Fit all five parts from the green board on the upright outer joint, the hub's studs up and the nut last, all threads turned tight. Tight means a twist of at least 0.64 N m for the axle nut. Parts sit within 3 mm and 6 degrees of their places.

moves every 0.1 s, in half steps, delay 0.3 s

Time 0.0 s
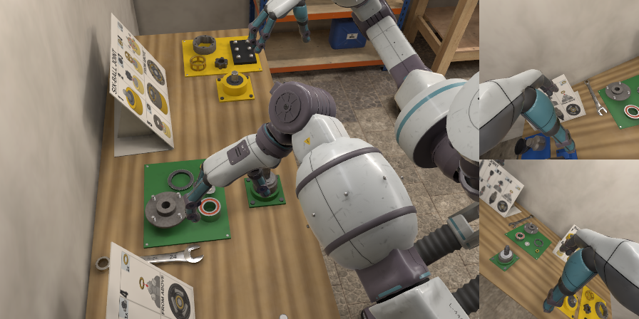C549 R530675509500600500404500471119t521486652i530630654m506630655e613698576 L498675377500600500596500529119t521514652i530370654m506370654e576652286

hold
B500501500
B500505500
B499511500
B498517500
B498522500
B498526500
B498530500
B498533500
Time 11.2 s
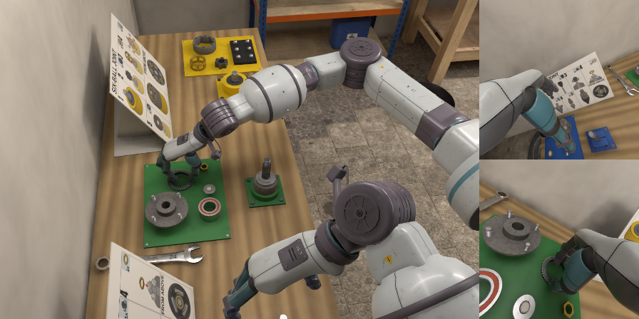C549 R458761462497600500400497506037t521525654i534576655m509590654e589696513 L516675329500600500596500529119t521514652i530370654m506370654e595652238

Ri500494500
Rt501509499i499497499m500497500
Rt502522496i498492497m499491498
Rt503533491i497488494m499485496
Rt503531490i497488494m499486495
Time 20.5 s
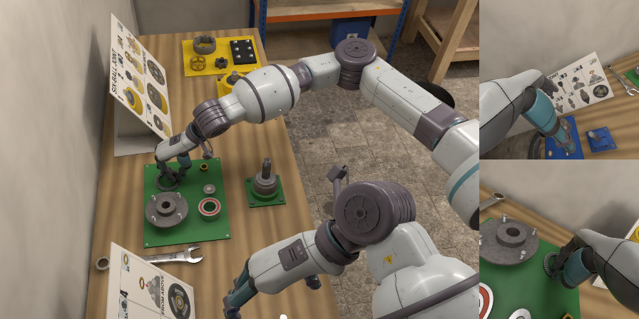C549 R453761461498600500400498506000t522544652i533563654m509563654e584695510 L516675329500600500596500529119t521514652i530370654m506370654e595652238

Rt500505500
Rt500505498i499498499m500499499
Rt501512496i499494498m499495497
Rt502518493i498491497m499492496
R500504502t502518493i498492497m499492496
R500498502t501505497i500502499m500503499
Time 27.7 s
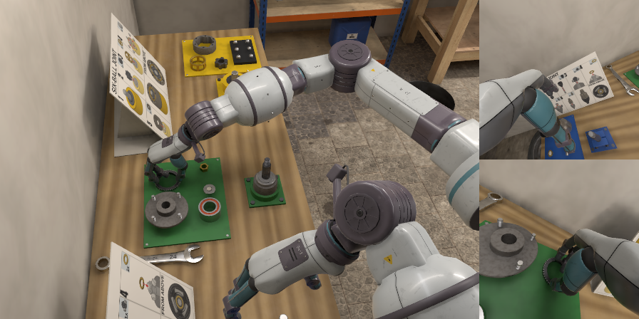C549 R449761460498600502400498506032t522527653i534592654m509567654e579695507 L517675329500600500596500529119t521514652i530370654m506370654e595652238

Rt501507499i500498500
Rt501507499i500496500m499496500
Rt501507500i500496500
Rt500505500i500496500
Rt500505499i500496499m500498499
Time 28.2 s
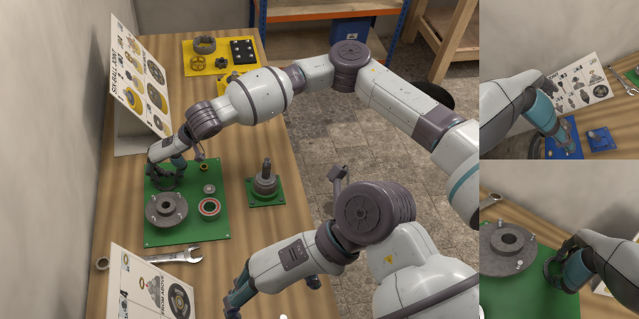C549 R449761460499600502400499506023t521533652i533588654m509564653e579695507 L517675329500600500596500529119t521514652i530370654m506370654e595652238

Rt500505499i500496499
hold
Ri500498500
Rt500502500
Rt499496502i500502501m501505502
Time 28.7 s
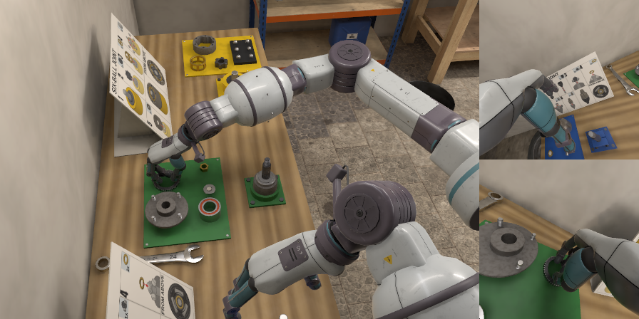C549 R448761460499600502400499506009t522541651i533582653m508559652e579695507 L516675329500600500596500529119t521514652i530370654m506370654e595652238

Rt499499502i500499501
Rt499500502
Rt500503501m500501501
Rt500505501i500496501
Rt500505500
Rt500506500i500495500
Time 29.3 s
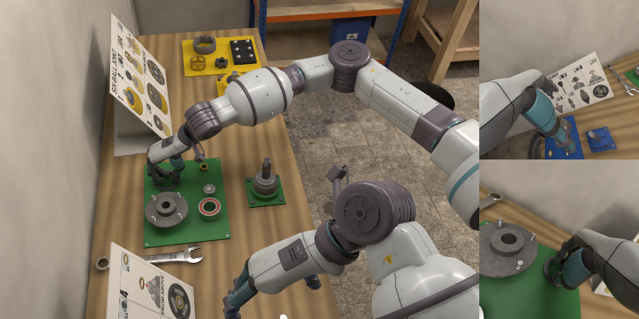C549 R448761460499600502400499506010t521542653i533580654m509564654e579695507 L516675329500600500596500529119t521514652i530370654m506370654e595652238

Rt500506499i500494499
R500498500t500496499i500497499m500509500
R500492500t500491500i500502500m500513500
R500488500500504500500t500487500i500507500m500515500
R498486500500508500500t500487500i500510500m500513500
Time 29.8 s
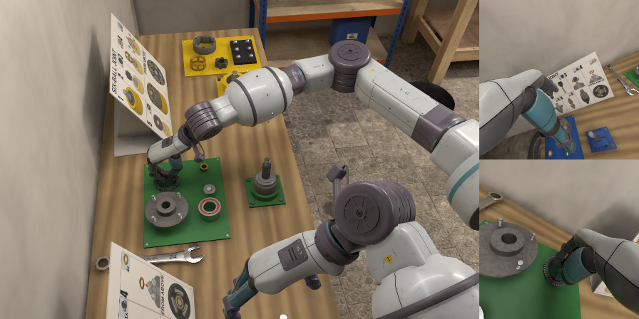C549 R448761460499600502400499506000t522549653i533575655m509564654e579695507 L516675329500600500596500529119t521514652i530370654m506370654e595652238

R498486500500512500500t500488500i500511500m500512500
R498488500500516500500t500488500i500511500m500511500
R496488501500518500500t500488500i500511500m500511500
R496488501500518500500t500488500i500511500m500511500
R496488499500516500500t500488500i500512500m500511500
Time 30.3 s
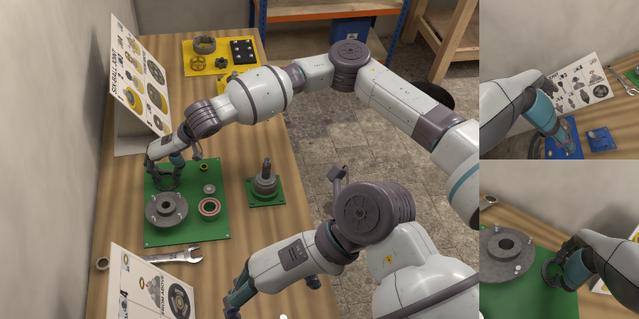C549 R448758460499600502401498510026t521535653i533581654m509581654e579694507 L516675329500600500596500529119t521514652i530370654m506370654e595652238

R494490499500514500500t500488500i500511500m500511500
R494492501500510500500t500488500i500511500m500511500
Rt500491500i500509500m500509500
R500498500502502500500
R500498500
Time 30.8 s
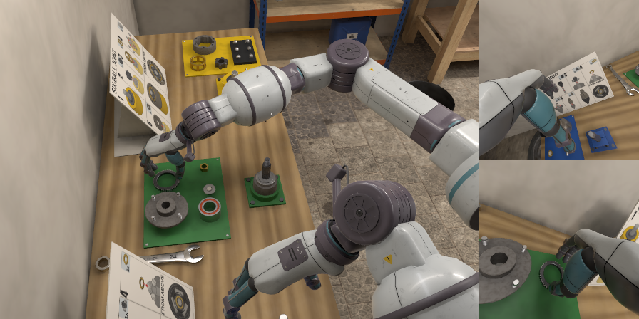C549 R447755460499600501404498527065t521516653i533601654m509601654e577693505 L516675329500600500596500529119t521514652i530370654m506370654e595652238

hold
hold
R500514502
R500528502498500500500e502512502
R498536502e502516502
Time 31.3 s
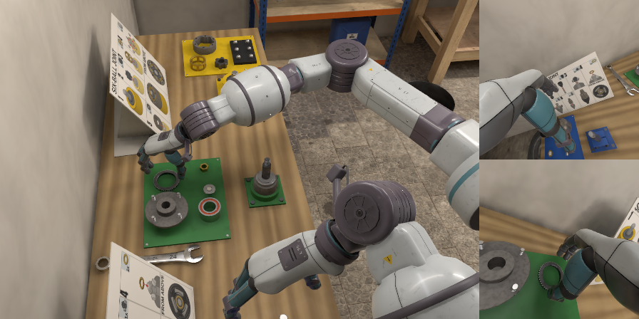C549 R447754461499600502404498530082t521507653i533609654m509609654e576692504 L516675329500600500596500529119t521514652i530370654m506370654e595652238

R498534502
R500526500
R502516498
hold
R500502500
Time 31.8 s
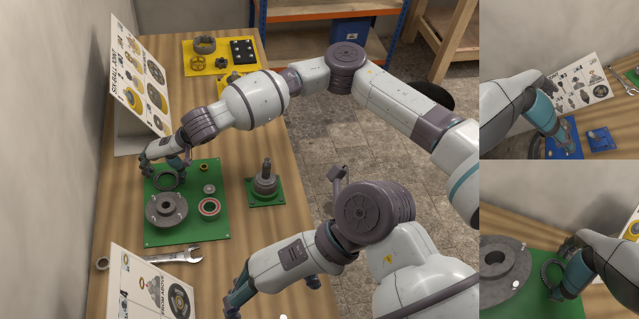C549 R447761461499600501404499529082t521507653i533609654m509609654e576695504 L516675329500600500596500529119t521514652i530370654m506370654e595652238

hold
hold
R500502500
R500504500
R500504500
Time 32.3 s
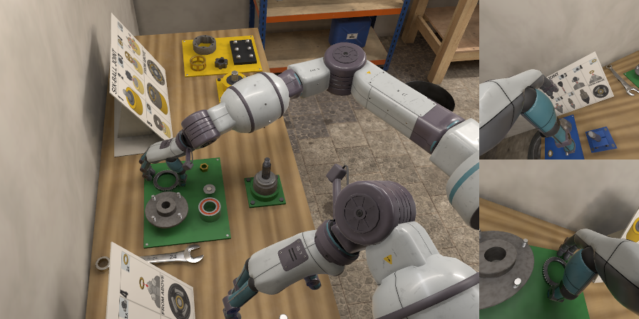C549 R447763461499600501404498529082t521507653i533609654m509609654e576695504 L516675329500600500596500529119t521514652i530370654m506370654e595652238

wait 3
R500502500t500504500i500498500m500498500
Rt500507500i500494500m500495500
hold
Rt500501500i500494500m500495500
Ri500499500m500495500
Rt500504500i500498500m500499500
Rt501510500i500497500m500498500
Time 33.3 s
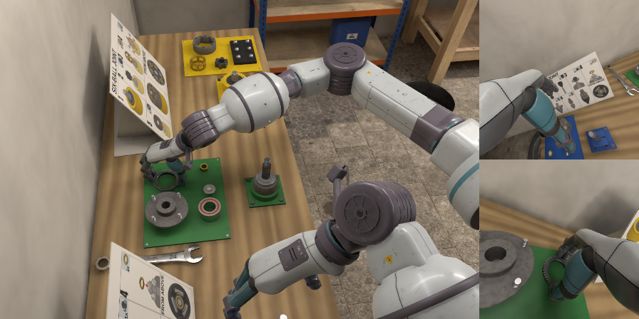C549 R447763461499600501404499529075t521509653i533604654m509604654e576695504 L516675329500600500596500529119t521514652i530370654m506370654e595652238

Rt501516500i500494500m500496500
R500502500m500495499
Rt501515499i500493500m500493499
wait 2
Ri499493500
R500500500
R500492500
R502478500
R512456498500498500500
R528444499t500509500i500494500m500495500
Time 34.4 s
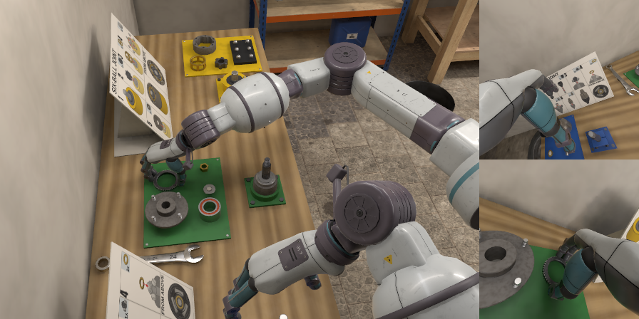C549 R447763461499600501404499529072t521511653i534603655m509604654e576695504 L516675329500600500596500529119t521514652i530370654m506370654e595652238

R550432497500496500500t500507500i500493500m500493500
R566430494500494500500t499496501i501499500m500500501
R548454495t499498501i500498500m500499501
Rt499500501i500496500m500497501
Rt500504500i500495500m500495500
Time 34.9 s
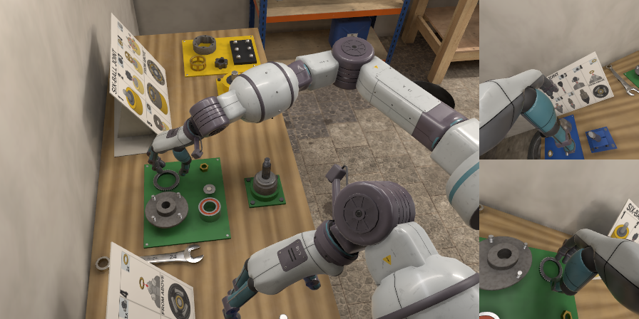C549 R455749460498600501404498527045t522528653i533592655m509594654e581693508 L516675329500600500596500529119t521514652i530370654m506370654e595652238

R496504501t500505500i500495500m500495500
Rt500505500i500495500m500495500
Ri500495500m500495500
Rt500504500i500495500m500495500
Rt500504500i500495500m500495500
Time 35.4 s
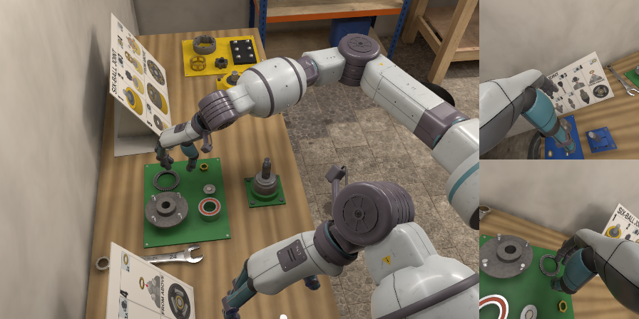C549 R458746460499600501403498526040t522529653i533588655m509590655e585692511 L516675329500600500596500529119t521514652i530370654m506370654e595652238

Rt500505500i500495500m500495500
Rt500505500i500495500m500495500
Rt500505500i500495500m500495500
Rt500505500i500495500m500495500
Rt500505500i500495500m500495500
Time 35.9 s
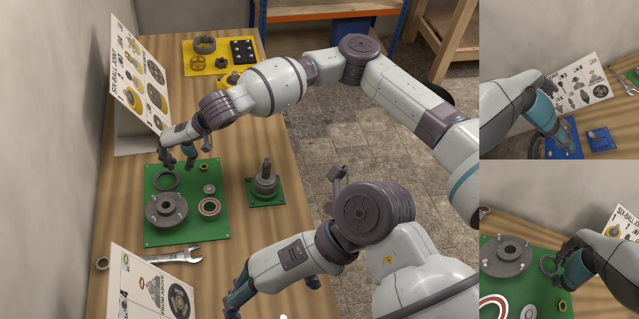C549 R459746460499600501403498526027t522534654i533580655m509583655e585692511 L516675329500600500596500529119t521514652i530370654m506370654e595652238

Rt499505500i500494500m500495500
Rt499505500i500494500m500494500
Rt500505500i500494500m500494500
Rt500505500i500494500m500494500
Rt500499500i500503500m500501500
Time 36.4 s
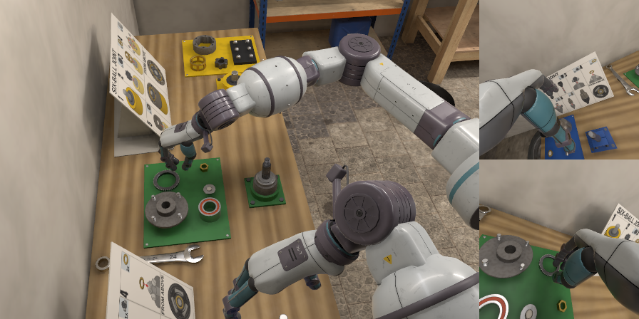C549 R459746460499600501403498526012t522542654i533573655m509575655e585692511 L516675329500600500596500529119t521514652i530370654m506370654e595652238

R494506501t500494500i500509500m500507500
R488512502t500490500i500515501m500511500
R482514501500498500500t500488500i500513500m500511500
R480514502t500488500i500511500m500511500
R480514502t500488500i500510499m500511500
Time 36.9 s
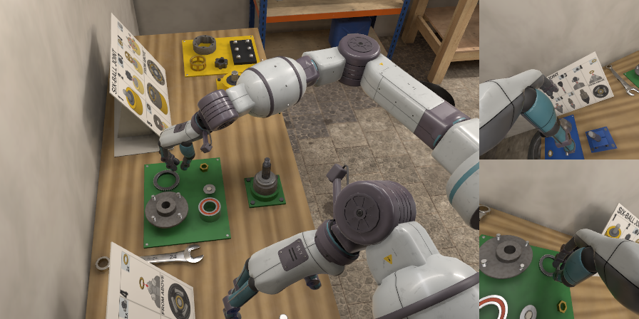C549 R458746460499600501403498526006t521544654i533570655m509572655e585692511 L516675329500600500596500529119t521514652i530370654m506370654e595652238

R480514502500498502500t500489500i500511500m500511500
R480514504t500489500i500511500m500511500
R480514504500498500500t500488500i500511500m500511500
R480514502500498500500t500490500i500509500m500510500
R480514502
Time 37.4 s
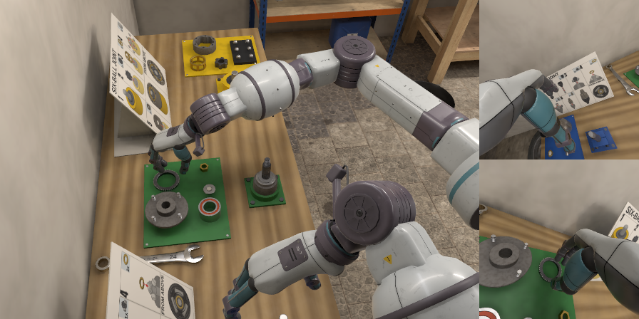C549 R453750460498600501403498524045t521526654i534591655m509591655e582692509 L516675329500600500596500529119t521514652i530370654m506370654e595652238

R482516503
R484516503500498500500
R490516502
R496512501
R500508498
